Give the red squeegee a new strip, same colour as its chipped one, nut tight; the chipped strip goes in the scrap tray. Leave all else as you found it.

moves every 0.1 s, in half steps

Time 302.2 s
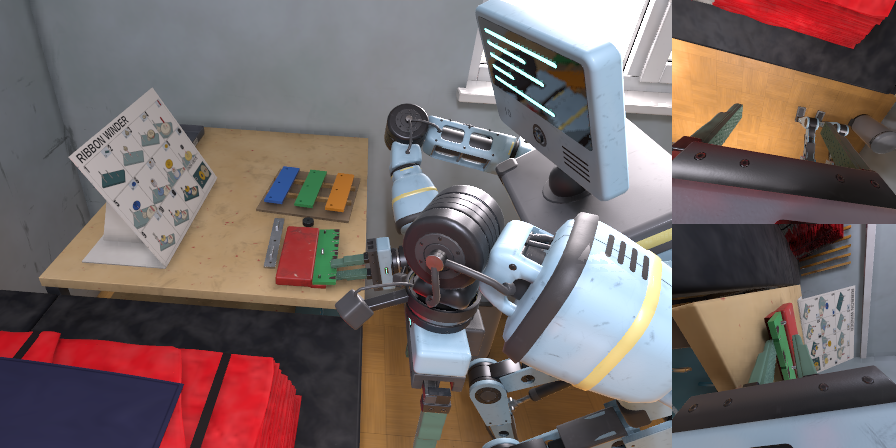C534 R505668456402520501480402500024e544609515 L527611335499600500505500600110e594575301

R497510501e499530510
hold
R500506500
hold
R500506500501500498477
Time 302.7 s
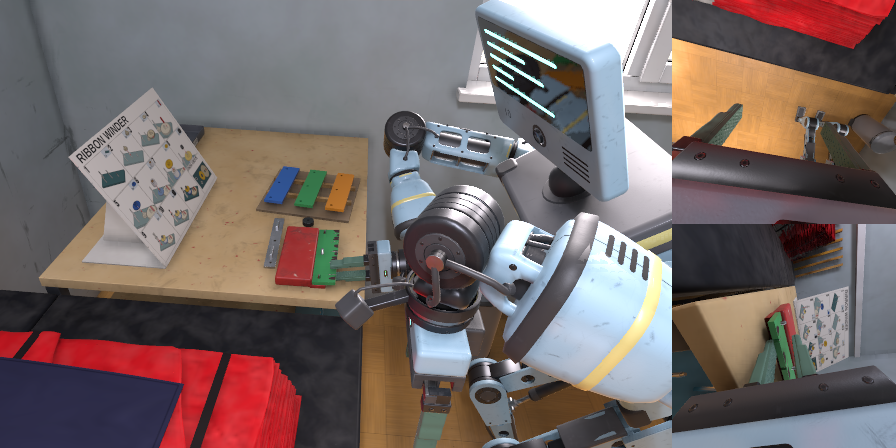C534 R505668456401517501483401500023e544613516 L527611335499600500505500600110e594575301

hold
hold
hold
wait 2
R500496500501500504500e500508500
R500492500500500511500e499514504
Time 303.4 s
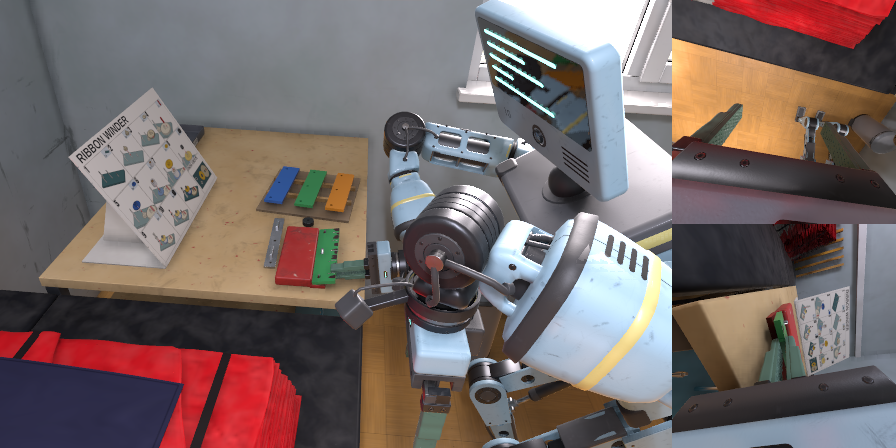C534 R505669456401516501484401500007e544614516 L527611335499600500505500600110e594575301

R500484500500500513500e500518511
R500474500500500511500e502508511
R502468501
R502464501
R500466500
